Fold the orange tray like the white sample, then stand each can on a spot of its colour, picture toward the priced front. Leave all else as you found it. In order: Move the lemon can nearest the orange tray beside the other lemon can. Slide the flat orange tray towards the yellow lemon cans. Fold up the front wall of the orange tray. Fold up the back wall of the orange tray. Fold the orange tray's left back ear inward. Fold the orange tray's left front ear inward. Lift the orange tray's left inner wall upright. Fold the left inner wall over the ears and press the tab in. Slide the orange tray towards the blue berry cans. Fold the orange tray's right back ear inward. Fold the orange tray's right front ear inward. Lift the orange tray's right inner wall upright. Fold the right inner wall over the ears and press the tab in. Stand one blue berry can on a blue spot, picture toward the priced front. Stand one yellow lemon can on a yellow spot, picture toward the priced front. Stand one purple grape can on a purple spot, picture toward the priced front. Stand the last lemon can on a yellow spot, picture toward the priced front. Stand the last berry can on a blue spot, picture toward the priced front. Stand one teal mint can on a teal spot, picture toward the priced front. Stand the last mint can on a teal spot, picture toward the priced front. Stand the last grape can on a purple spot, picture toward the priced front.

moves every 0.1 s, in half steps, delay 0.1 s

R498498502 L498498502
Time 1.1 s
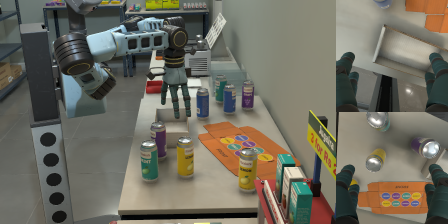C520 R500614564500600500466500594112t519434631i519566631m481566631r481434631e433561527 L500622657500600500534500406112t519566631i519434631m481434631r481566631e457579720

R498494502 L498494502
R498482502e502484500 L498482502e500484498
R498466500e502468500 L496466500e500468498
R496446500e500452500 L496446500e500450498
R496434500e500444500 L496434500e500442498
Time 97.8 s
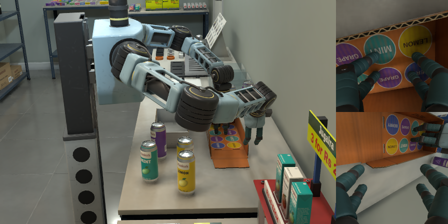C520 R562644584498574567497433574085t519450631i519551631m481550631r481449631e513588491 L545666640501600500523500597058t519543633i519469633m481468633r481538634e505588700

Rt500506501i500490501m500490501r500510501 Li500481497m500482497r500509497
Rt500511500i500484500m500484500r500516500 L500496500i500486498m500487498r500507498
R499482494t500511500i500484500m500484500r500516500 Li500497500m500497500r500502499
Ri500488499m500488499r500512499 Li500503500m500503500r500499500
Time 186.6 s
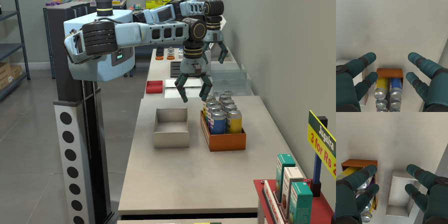C520 R515612582500600500401500485045t519469631i519530631m481530631r481470631e448555545 L541612700500600499600500508049t519532631i519468631m481468631r481532631e504566766

hold
hold
R496500498 L498498500
hold
hold
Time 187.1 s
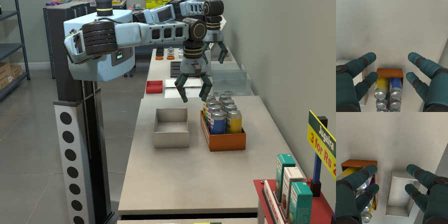C520 R515612582500600500401500485045t519469631i519530631m481530631r481470631e448555545 L541612700500600499600500508049t519532631i519468631m481468631r481532631e504566766

hold
hold
hold
hold
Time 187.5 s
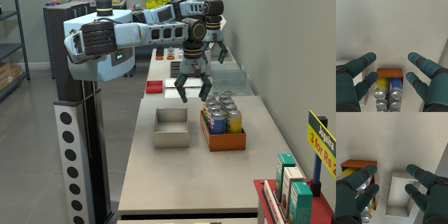C520 R515612582500600500401500485045t519469631i519530631m481530631r481470631e447555545 L541612700500600499600500508049t519532631i519468631m481468631r481532631e504566766

hold
hold
hold
hold
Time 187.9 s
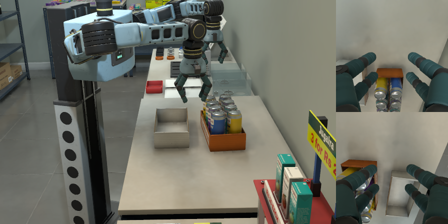C520 R515612582500600500401500485045t519469631i519530631m481530631r481470631e447555545 L541612700500600499600500508049t519532631i519468631m481468631r481532631e504566766

done
